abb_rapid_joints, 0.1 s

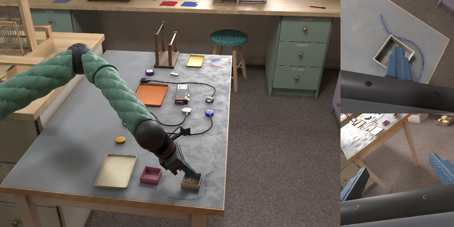R joints 43 25 -11 118 -76 87 -17, 652 -94 1019, -8 95 -30, 99 4 -14, 110. L joints 42 102 -48 113 59 -71 -101, 600 799 851, 34 50 -80, 83 -56 0, 0. Torso joints 463. Camera 1225 112 1653, -61 59 -53, 70 71 -2
T_ROB_R: MoveAbsJ [42.6,24.8,-11.3,118.4,-75.6,86.9,-16.7], vmax, fine, tool0;
T_ROB_R: g_MoveTo 110.0;
T_ROB_L: MoveAbsJ [41.9,101.7,-48.0,112.9,58.6,-71.0,-100.8], vmax, fine, tool0;
T_ROB_L: g_MoveTo 0.0;
Set_torso [463.2];

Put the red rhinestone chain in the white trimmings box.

T_ROB_L: MoveAbsJ [41.0,101.5,-49.1,113.0,57.4,-69.6,-99.5], vmax, fine, tool0;
T_ROB_L: g_MoveTo 2.7;
